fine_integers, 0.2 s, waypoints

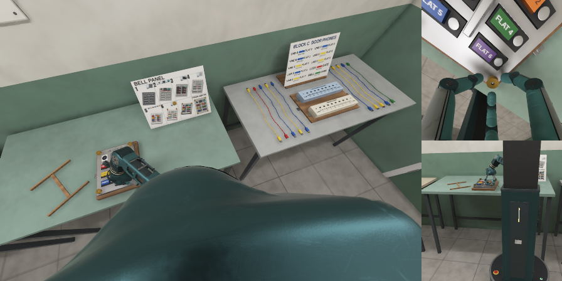R 395 310 915, 0 0 -100, 22 -98 0, 38, tips 0 -27 152, 24 14 152, -24 14 152. Base. Head -17 62. Camera 92 -19 1707, 45 -14 -88, -30 -96 0
39535,30976,91486,31207,3473,-51,3848,0,-2697,15247,2443,1411,15244,-2377,1372,15205,0,0,0,-2998,10802

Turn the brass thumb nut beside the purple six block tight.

39644,30949,91488,31206,3506,-36,3809,0,-2692,15255,2348,1356,15261,-2373,1424,15201,8,-1,-4,-2982,10802
